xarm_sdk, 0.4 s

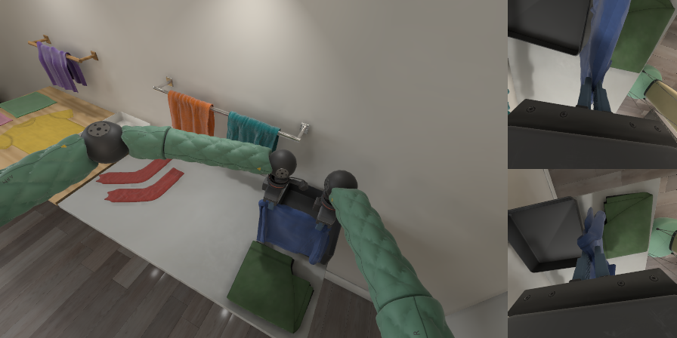R 838 -505 322, 1 0 -100, -100 -4 -1, 10. L 833 -327 320, 0 0 -100, -100 -5 0, 6. Base. Camera 312 -444 1011, 66 26 -70, 44 -89 9
right.set_servo_cartesian([838.0, -505.2, 321.6, -179.6, 0.0, -87.5])
right.set_gripper_position(77)
left.set_servo_cartesian([833.0, -326.9, 320.4, -179.8, 0.2, -87.2])
left.set_gripper_position(48)
base.move(0.0, 0.0, 0.0)

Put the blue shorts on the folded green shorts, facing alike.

right.set_servo_cartesian([835.6, -506.7, 300.8, -178.5, 0.2, -87.5])
right.set_gripper_position(48)
left.set_servo_cartesian([830.0, -327.5, 300.3, -178.1, 0.1, -87.7])
left.set_gripper_position(44)
base.move(0.0, -0.1, 0.0)
